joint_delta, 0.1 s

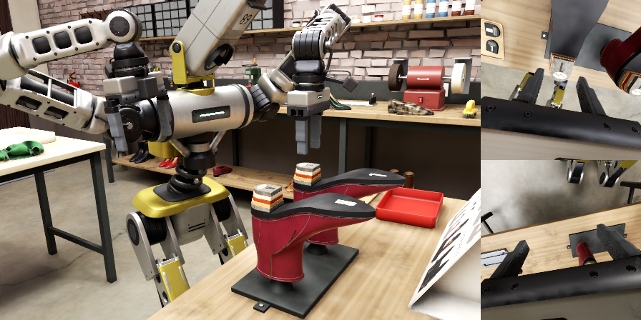R joints 0 114 43 131 -43 96 -143, 244 -247 302, 5 8 -100, -32 94 5, 110. L joints 140 19 -121 99 135 -76 78, 394 61 254, 0 0 -100, 30 -95 0, 53. Torso joints 331. Base. Camera 982 -568 462, -77 58 -26, 61 79 -4

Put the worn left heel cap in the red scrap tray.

R499500500499500500500500 L500500499501500502505500 B500500500
